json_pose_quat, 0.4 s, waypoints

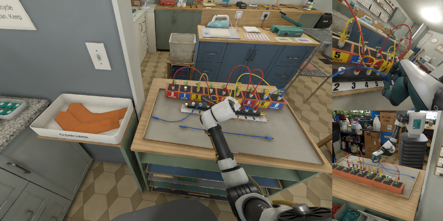R 523 -448 103, 29 -23 -93, 52 -78 35, 1, tips 18 35 106, 19 58 107, 7 45 62, -10 42 56, -22 42 51. Base. Head -13 45. Camera 79 -23 644, 68 -16 -72, -23 -97 0
{"arm": {"position": [0.523, -0.448, 0.103], "rotation": [0.155, 0.937, 0.295, 0.108], "gripper": 0.001, "thumb": [0.018, 0.035, 0.106], "index": [0.019, 0.058, 0.107], "middle": [0.007, 0.045, 0.062], "ring": [-0.010, 0.042, 0.056], "little": [-0.022, 0.042, 0.051]}, "base": [0.000, 0.000, 0.000], "head": [-0.227, 0.785]}

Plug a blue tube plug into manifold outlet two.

{"arm": {"position": [0.550, -0.414, 0.107], "rotation": [0.143, 0.944, 0.136, 0.264], "gripper": 0.000, "thumb": [0.018, 0.044, 0.101], "index": [0.020, 0.049, 0.102], "ring": [-0.011, 0.043, 0.056], "little": [-0.021, 0.042, 0.052]}, "head": [-0.229, 0.785]}
